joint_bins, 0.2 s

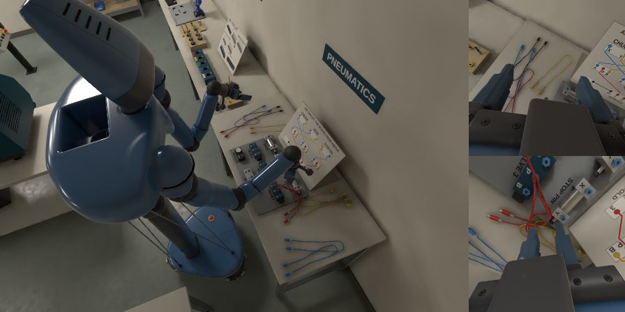R joints -12 22 91 -1 -110 -128, 559 -121 984, 5 -1 -100, 65 76 2, 26. L joints 20 5 140 0 -95 0, 505 371 1177, 72 26 -64, 34 -94 0, 94. Torso joints 776. Base. Camera 175 -661 2134, 12 56 -82, 93 -34 -10

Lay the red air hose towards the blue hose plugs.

127 131 112 130 134 129 71 128 128 127 128 128 128 255 128 128 128 128
